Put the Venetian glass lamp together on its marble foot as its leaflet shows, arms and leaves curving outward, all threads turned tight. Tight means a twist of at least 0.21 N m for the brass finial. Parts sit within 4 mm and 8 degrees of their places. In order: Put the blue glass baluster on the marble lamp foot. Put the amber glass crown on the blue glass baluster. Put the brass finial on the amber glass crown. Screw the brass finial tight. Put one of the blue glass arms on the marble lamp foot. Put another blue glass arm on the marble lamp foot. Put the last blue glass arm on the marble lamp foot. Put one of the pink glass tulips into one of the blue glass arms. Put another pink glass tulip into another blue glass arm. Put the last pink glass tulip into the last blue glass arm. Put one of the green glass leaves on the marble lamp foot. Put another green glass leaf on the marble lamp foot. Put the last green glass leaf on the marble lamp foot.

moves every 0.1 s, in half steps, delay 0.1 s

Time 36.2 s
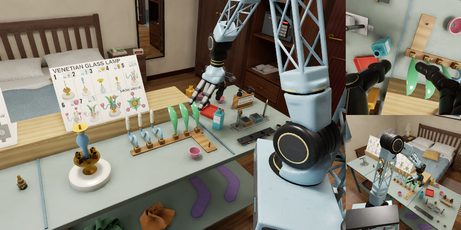C532 R556647519500600502423501436046t500464676i530623659m500534678r470625657e574496435

R604532578500510500500
R602534578500508500500
R602536578500508500500
R599540581500508500500
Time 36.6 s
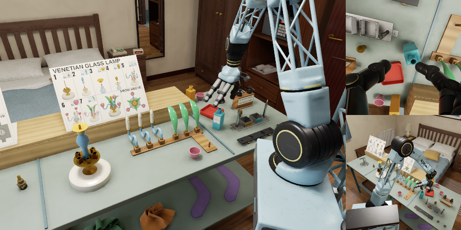C532 R577654535499600500420499441046t500464676i530623659m500534678r470625657e578502451

R595544583500508500500
R589552582500506500500e525556585
R580558577500504500500
R558564564
